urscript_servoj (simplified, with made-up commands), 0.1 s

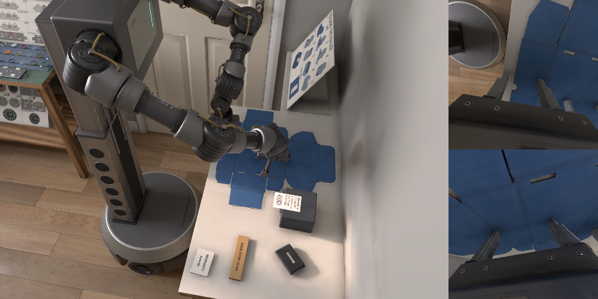R joints 62 9 -97 50 -44 10 39, 575 -29 18, 1 51 -86, -100 1 0, 99. L joints 72 -1 -120 94 -62 -25 94, 386 27 29, 8 0 -100, 100 -2 8, 58. Torso joints 870. Base. Camera 542 -981 1156, -10 64 -76, 99 16 0
right: servoj([1.0846, 0.1625, -1.6899, 0.8727, -0.7726, 0.1752, 0.6856])
right: rq_move(24)
left: servoj([1.2517, -0.0156, -2.0915, 1.6401, -1.0832, -0.4290, 1.6374])
left: rq_move(121)
set_torso([0.870])
set_base([0.000, 0.000, 0.0000])

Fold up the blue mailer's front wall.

right: servoj([1.0738, 0.1362, -1.7054, 0.8160, -0.7649, 0.1936, 0.6701])
right: rq_move(23)
left: servoj([1.2397, -0.0253, -2.0941, 1.5957, -1.0678, -0.4169, 1.6055])
set_torso([0.869])
set_base([0.000, 0.000, -0.0001])
